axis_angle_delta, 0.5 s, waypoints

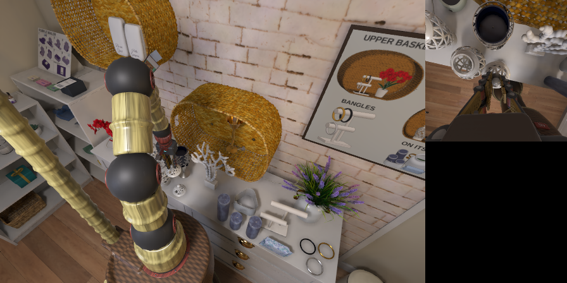R 407 253 251, 7 1 -100, 23 -97 1, 19. Base. Camera -105 -262 1113, 63 33 -70, 46 -89 0

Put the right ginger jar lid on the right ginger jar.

position: 2.4 9.7 2.3; rotation: 0.21 -0.57 -0.79 4.1; gripper: 1.1
base: 0.0 0.0 0.0
